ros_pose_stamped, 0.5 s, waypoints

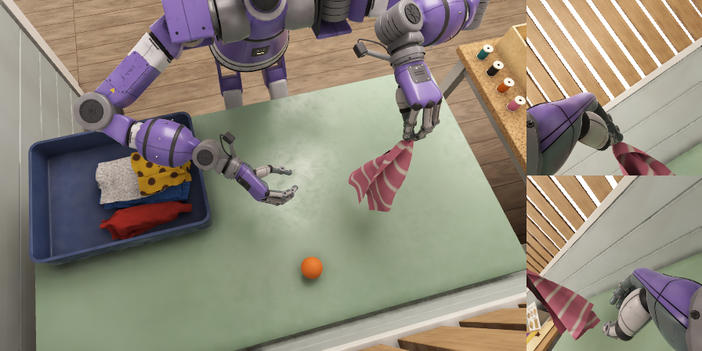R 470 -27 186, 0 95 -31, 100 0 0, 31, tips 15 24 124, 21 70 125, 4 70 125, -13 70 121. L 508 199 407, 57 0 -82, -82 0 -57, 0, tips 12 -47 123, 21 -44 124, 3 -51 126, -13 -47 122. Base. Camera 766 -178 1040, -36 10 -93, 24 97 1
right_pose: {position: {x: 0.4696, y: -0.0275, z: 0.1861}, orientation: {x: -0.571, y: -0.573, z: -0.416, w: 0.416}}
right_gripper: {position: 0.0310}
right_thumb: {thumb_x: 0.0151, thumb_y: 0.0237, thumb_z: 0.1244}
right_index: {index_x: 0.0209, index_y: 0.0697, index_z: 0.1250}
right_middle: {middle_x: 0.0042, middle_y: 0.0697, middle_z: 0.1252}
right_ring: {ring_x: -0.0128, ring_y: 0.0698, ring_z: 0.1213}
left_pose: {position: {x: 0.5080, y: 0.1994, z: 0.4067}, orientation: {x: -0.673, y: 0.676, z: -0.213, w: 0.210}}
left_gripper: {position: 0.0000}
left_thumb: {thumb_x: 0.0115, thumb_y: -0.0471, thumb_z: 0.1228}
left_index: {index_x: 0.0209, index_y: -0.0445, index_z: 0.1236}
left_middle: {middle_x: 0.0034, middle_y: -0.0507, middle_z: 0.1260}
left_ring: {ring_x: -0.0129, ring_y: -0.0467, ring_z: 0.1220}
base: {forward: 0.0000, left: 0.0000, turn_left: 0.000}

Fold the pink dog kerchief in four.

right_thumb: {thumb_x: 0.0151, thumb_y: 0.0238, thumb_z: 0.1244}
right_index: {index_x: 0.0210, index_y: 0.0702, index_z: 0.1252}
right_middle: {middle_x: 0.0039, middle_y: 0.0702, middle_z: 0.1255}
right_ring: {ring_x: -0.0130, ring_y: 0.0697, ring_z: 0.1213}
left_pose: {position: {x: 0.5083, y: 0.1993, z: 0.4066}, orientation: {x: -0.673, y: 0.676, z: -0.213, w: 0.210}}
left_thumb: {thumb_x: 0.0183, thumb_y: -0.0715, thumb_z: 0.1104}
left_index: {index_x: 0.0188, index_y: -0.0307, index_z: 0.1170}
left_middle: {middle_x: 0.0047, middle_y: -0.0407, middle_z: 0.1205}
base: {forward: 0.0000, left: 0.0005, turn_left: 0.000}
